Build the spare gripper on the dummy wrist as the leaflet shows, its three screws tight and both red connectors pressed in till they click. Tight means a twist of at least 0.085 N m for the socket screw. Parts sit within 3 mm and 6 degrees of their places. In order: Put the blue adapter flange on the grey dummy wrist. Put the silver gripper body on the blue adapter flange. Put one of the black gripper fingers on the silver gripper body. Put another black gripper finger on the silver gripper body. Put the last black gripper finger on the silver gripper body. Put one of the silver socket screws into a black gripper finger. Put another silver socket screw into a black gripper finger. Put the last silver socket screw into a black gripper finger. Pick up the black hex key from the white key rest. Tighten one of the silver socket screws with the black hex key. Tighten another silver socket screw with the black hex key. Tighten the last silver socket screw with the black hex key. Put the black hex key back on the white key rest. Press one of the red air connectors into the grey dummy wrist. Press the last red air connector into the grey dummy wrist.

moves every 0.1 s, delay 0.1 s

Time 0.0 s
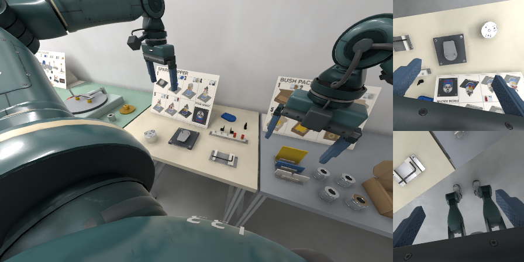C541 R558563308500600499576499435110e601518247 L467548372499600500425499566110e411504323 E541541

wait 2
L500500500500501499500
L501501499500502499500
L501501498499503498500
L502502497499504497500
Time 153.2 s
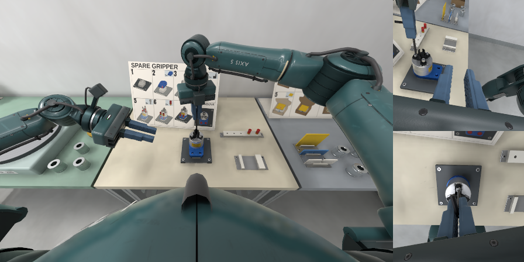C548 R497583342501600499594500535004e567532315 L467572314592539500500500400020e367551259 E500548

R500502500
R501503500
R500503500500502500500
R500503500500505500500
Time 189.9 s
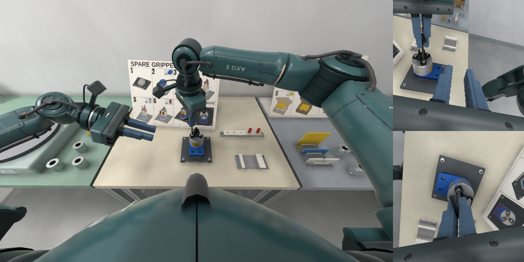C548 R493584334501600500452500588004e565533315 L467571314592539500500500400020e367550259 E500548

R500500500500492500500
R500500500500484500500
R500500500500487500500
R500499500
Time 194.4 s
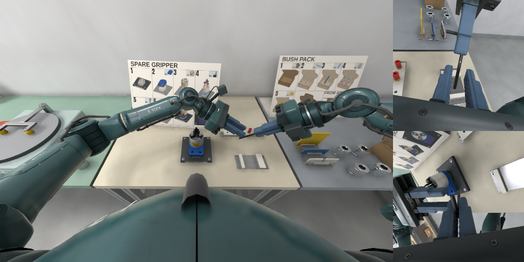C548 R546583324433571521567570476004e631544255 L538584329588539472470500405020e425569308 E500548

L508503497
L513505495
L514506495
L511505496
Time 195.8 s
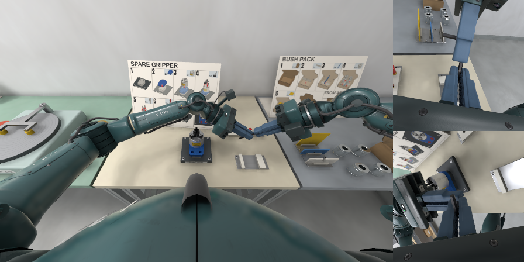C548 R546584324433571521567570476004e631544255 L544587327588538472470500405005e430571308 E500548

R500499500500499500518
hold
R500500500500500500500
hold
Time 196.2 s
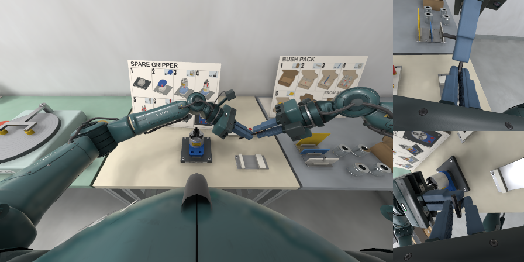C548 R546583324433571520567570477022e631545255 L544587327588539472470500405005e430571308 E500548

R503498499
R508492497
R517484495
R528477492
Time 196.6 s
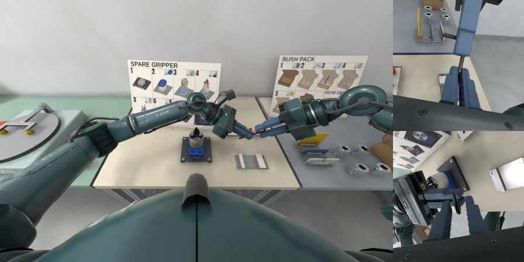C548 R549581323433571521567570476022e631544253 L544587327588539472470500405005e430571308 E500548

R539475490
R548480489501500500500
R552485490 L501502499500499502500
R552489490501499500500 L502507498501497506500
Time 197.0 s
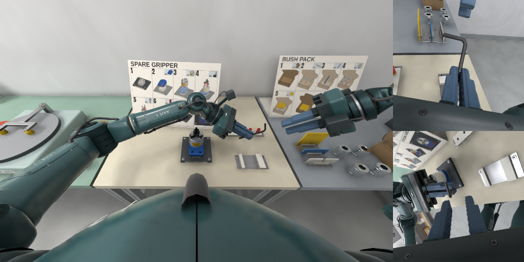C548 R566572320433571522567570477022e633537241 L544587327588539472470500405005e430571308 E500548

R545492492 L504513496502495512500
R532495494 L506521493503493519500
R519497497500500500500 L508527490504491524500
R508499498 L508529490505490526500
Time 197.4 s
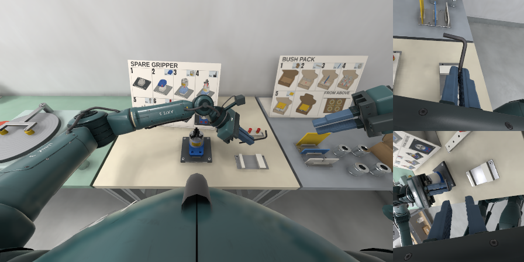C548 R582569317433571522567571478022e632532231 L546594324580557480478497403005e431564311 E500548

L507529490505490526500
L506529490504490527500
L505529491504490525500e546470501
Re500504500 L504527493504491522500e543479496
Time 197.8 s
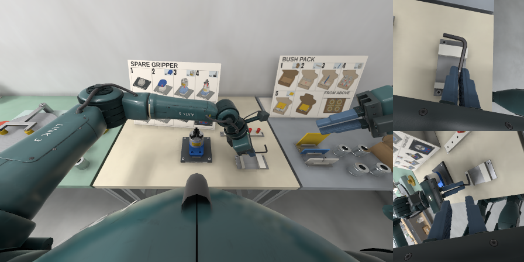C548 R584569316433571522567571478022e632531230 L550606319555583493493497400005e445549315 E500548

L503525495504493516500
L502523497502496509500
L500520498
L500515499
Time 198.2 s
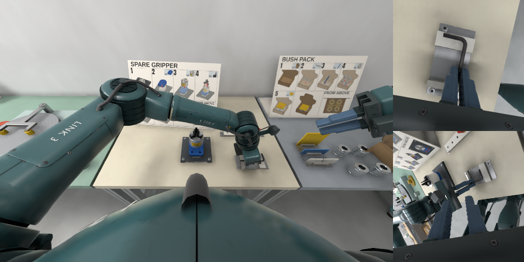C548 R583569316433571522567571478022e632532230 L551616318538593500501500400005e459544314 E500548

L500510500500500500500
L500505500
L500503500
hold
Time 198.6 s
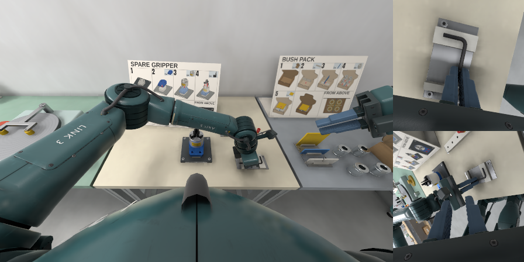C548 R583569316433571522567571478022e632532230 L551620317537593500501500400005e460547313 E500548

hold
L500500500500500500515
hold
hold
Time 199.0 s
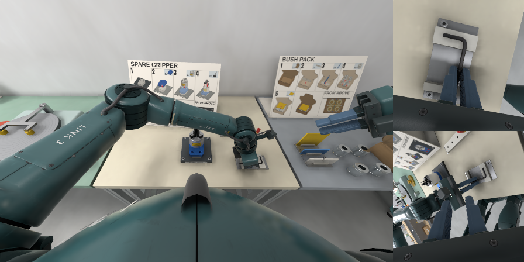C548 R583569316433571522567571478022e632532230 L551620317538593500501500400012e459547313 E500548

hold
R500498501 L500498500
R500495502500500499500 L500493500
R497496506500500497506 L495487500500500501500
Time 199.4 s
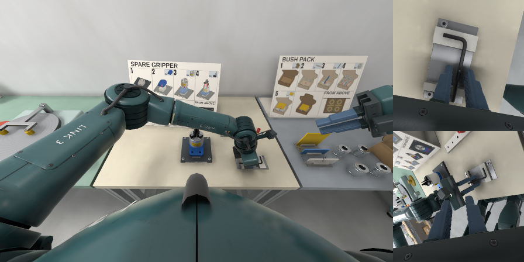C548 R583568317433571522567571478022e632532230 L551620317538593500501500400020e459547313 E500548

R491505515498499492500 L485481500500500502500
R485518525497498486500 L471479500500500503500
R480533535496497482500 L456482501500500504500
R478543540495497479500 L445484501500500505500
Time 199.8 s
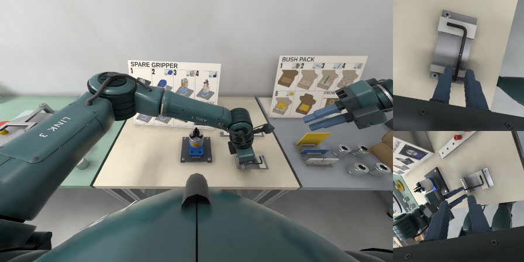C548 R579573324443580518577559478028e633536240 L543612317535594500501500400020e454542315 E500548

R477546542494497478500 L441485500499500506500
R477545542495497477500 L439485500499500506500
R477545542495496477500e466520569 L439485500499500506500
R479544540494496478500 L439485499500500506500
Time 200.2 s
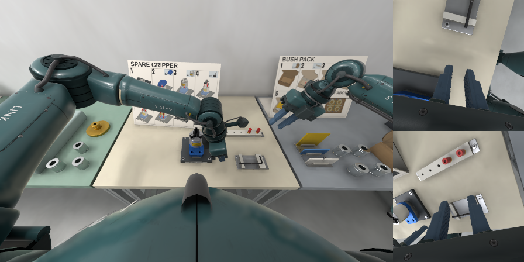C548 R569592341471595509593531479028e626548269 L518605317528596500501500400020e434534316 E500548

R480542537494497479500 L439485499500500506500e452481486
R484536530495497483500 L439485500499500506500
R490525519498498488500 L439485500499500507500
R496515510499499494500 L439485499499500507500
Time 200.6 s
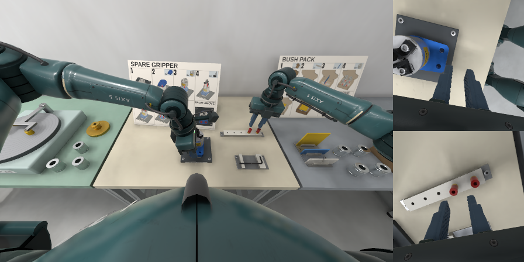C548 R562608355497600500598503482028e609554292 L493599317521598500502500400020e413526310 E500548

R500507503 L440485499500500506500
L440485500500500506500
L439485500499500506500e458493464
L438484500499500507500e462494462
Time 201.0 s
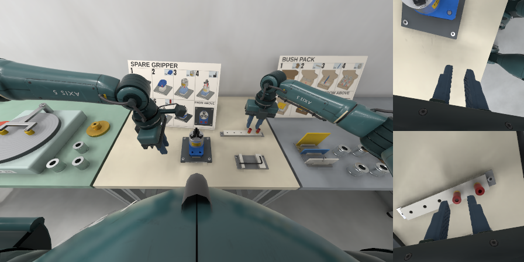C548 R561610357500600500598500483028e605555296 L468593316513599501502500400020e393523298 E500548

L439484499499500507500e464498460
L441485500499500506500e468502460
L442486500499500506500
L450487500500500505500
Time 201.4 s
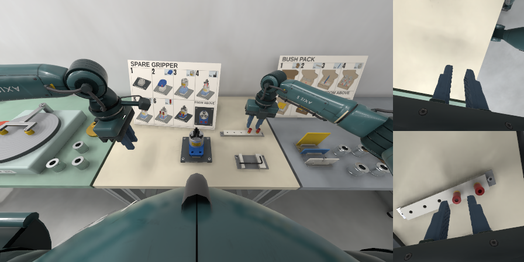C548 R561610357500600500598500483028e605555296 L443586316505600500502500400020e378522281 E500548

L465491500500500504500
L480495500
hold
L498500501
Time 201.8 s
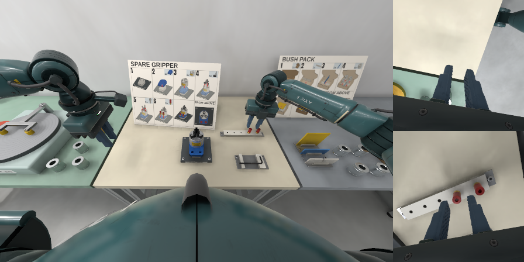C548 R561610357500600500598500483028e605555296 L431583316501600500502500400020e371525271 E500548

hold
hold
R499503500
R498507501
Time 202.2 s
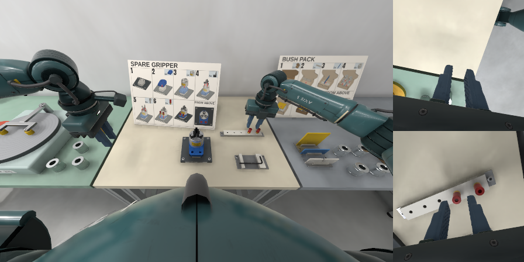C548 R561610357500600500598500483028e605555296 L431583316500600500502500400020e371525270 E500548

R498513501500500499500
R498516500
R499515500
R500510500
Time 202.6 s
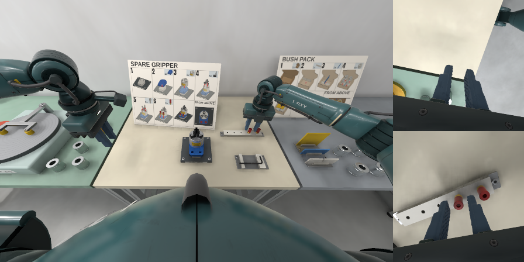C548 R560616357501600500598499483028e604557296 L431583316500600500502500400020e371525271 E500548

R500505500
hold
hold
R500500500500500500472
hold
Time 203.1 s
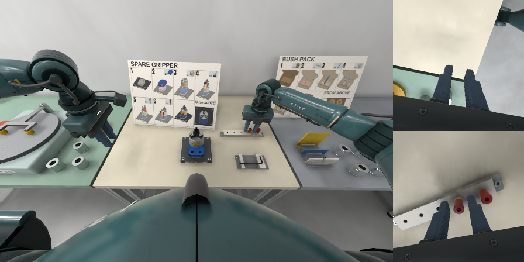C548 R560617357500600500598500483028e604558296 L431583316500600500502500400020e371525271 E500548

hold
hold
hold
R500497500
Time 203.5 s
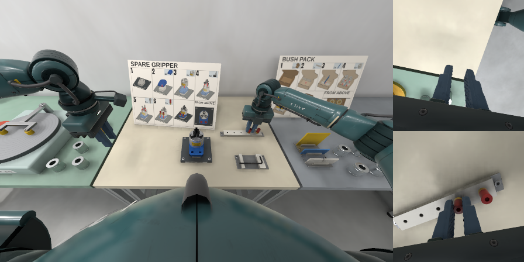C548 R560618357500600500598500483013e604558296 L431583316500600500502500400020e371525271 E500548

R500494500
R499487499
R495481497
R484476493500499500500
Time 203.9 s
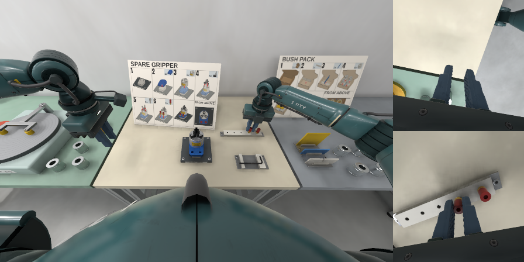C548 R560615357500600500598499483013e604557296 L431583316500600500502500400020e371525271 E500548

R473474487500498500500
R460474481500497500500
R452475478500496500500
R449476476499496501500
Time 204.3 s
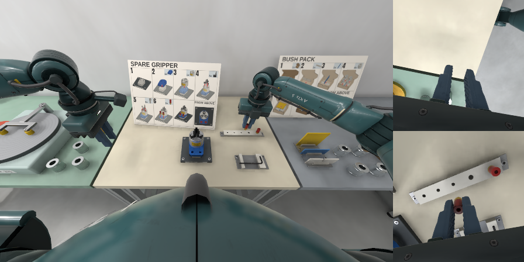C548 R550604352501600500599499485013e603554298 L431583316500600500502500400020e371525271 E500548

R449476476499496501500
R449476475499496500500
R448477475500496500500e471486519
R448477475500496500500e468480519
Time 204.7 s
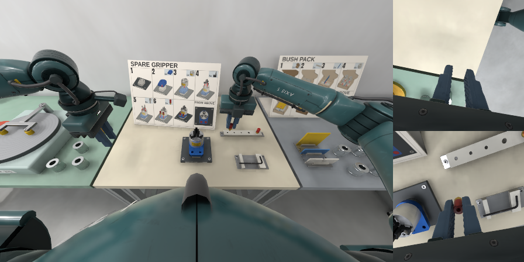C548 R529594342500600500600500491013e593552305 L431583316500600500502500400020e371525271 E500548

R449479476500496501500e467478517
R451487476499497501500e465478515
R453498477499497500500
R460513481500497500500
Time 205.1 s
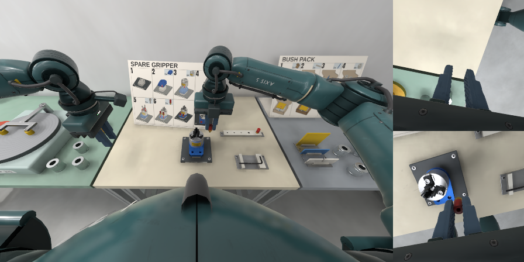C548 R508586331500600500600500496013e579543312 L431583316500600500502500400020e371525271 E500548

R469524486500497501500
R482530492
R492529496
R498528498
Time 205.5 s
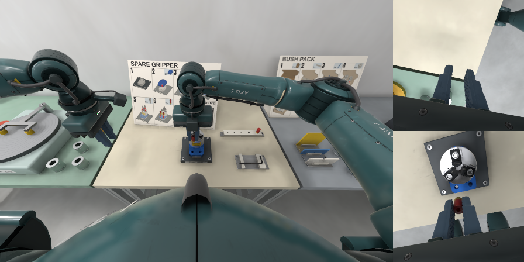C548 R494594325500600500600500500013e569546315 L431583316500600500502500400020e371525271 E500548

R500524500
R500518501
R500512500
R500506500
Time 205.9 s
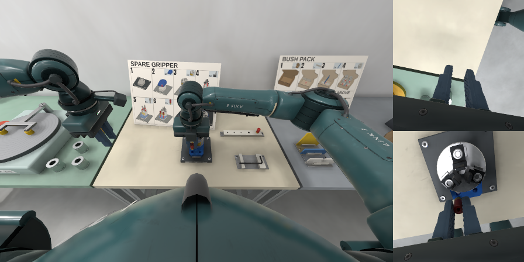C548 R494604324500600500600500500013e568551314 L431583316500600500502500400020e371525271 E500548

hold
hold
hold
R500501500
R500502500
